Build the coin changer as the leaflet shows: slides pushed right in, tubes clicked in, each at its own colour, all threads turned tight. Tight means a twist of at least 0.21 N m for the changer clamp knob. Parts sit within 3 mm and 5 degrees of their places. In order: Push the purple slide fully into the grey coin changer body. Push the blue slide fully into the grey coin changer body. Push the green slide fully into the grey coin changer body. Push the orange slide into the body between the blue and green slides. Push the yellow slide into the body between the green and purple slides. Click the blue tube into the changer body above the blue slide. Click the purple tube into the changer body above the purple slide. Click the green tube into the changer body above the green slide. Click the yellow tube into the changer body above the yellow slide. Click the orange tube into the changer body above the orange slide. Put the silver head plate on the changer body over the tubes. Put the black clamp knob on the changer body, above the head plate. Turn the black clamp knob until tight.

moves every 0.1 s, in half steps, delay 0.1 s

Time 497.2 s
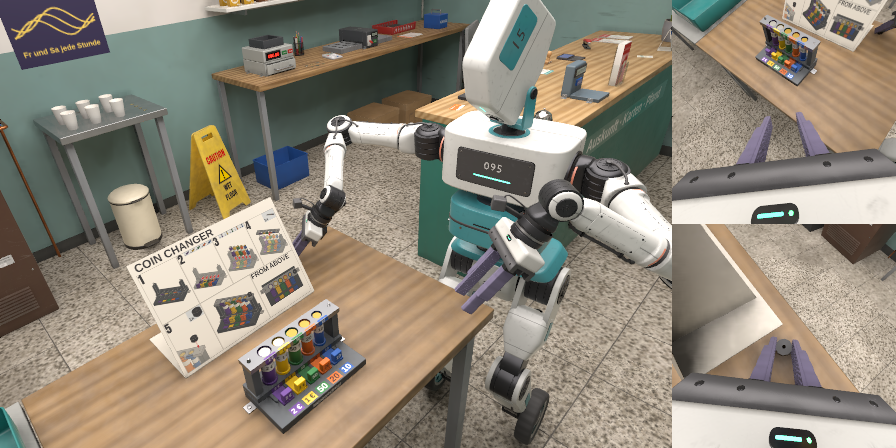C532 R447715547440580498496500600027e496637619 L554659428442582499499501600045e658641424

R500472500
R508454498
R517440495498498500500
R527428491498496498500
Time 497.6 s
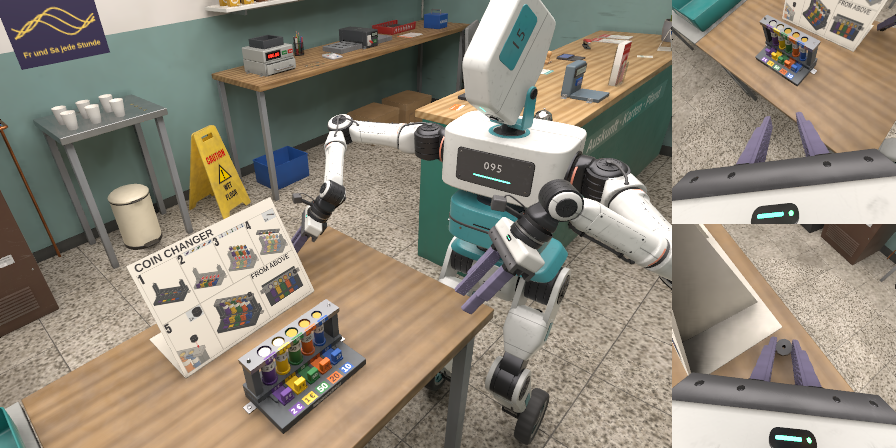C532 R448709547440580497496500600027e497636620 L554659428442582499499501600045e658641424

R538424485498494498500
R546424475498490498500
R552426464498486498500
R550436444498482498500e483486473
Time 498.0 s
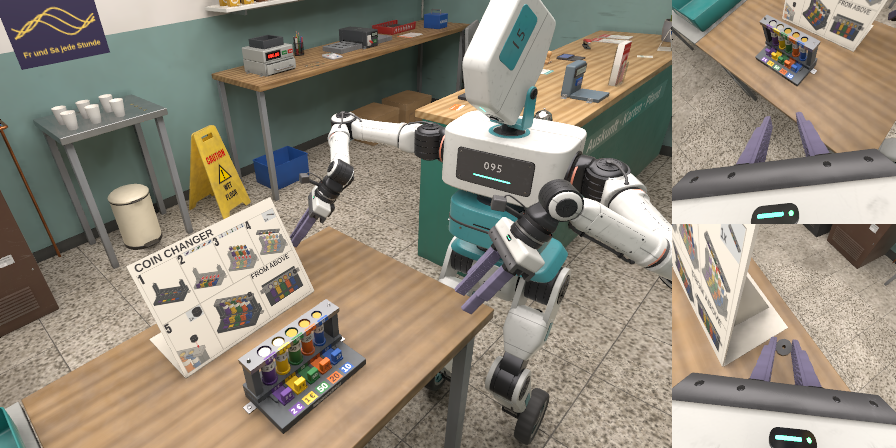C532 R456692543441581492491503600027e499634623 L554659428442582499499501600045e658641424

R545448426500476500500e471480457 Le502496498
R540460413500470500500
R537468405500468502500
R534478402500466502500
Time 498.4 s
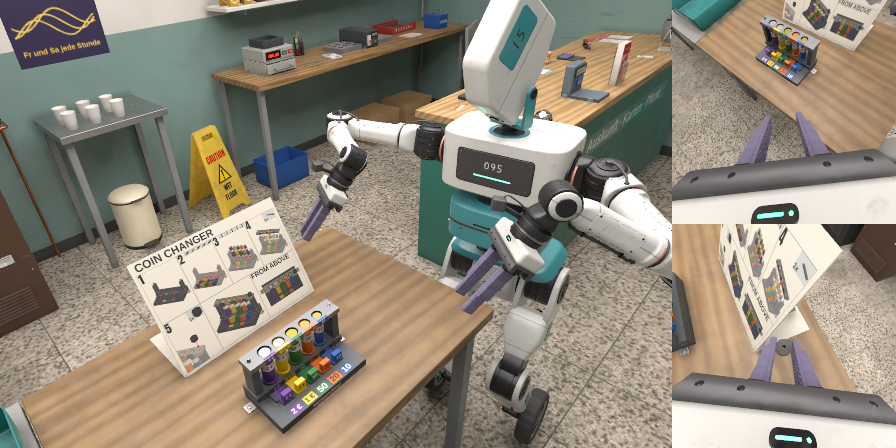C532 R468679525444581480470503595027e492629611 L554659428442582499499501600045e658641424

R531482398500466502500
R531486396500466502500
R529488397498464502500e484484436
R528488399498464502500e488486437
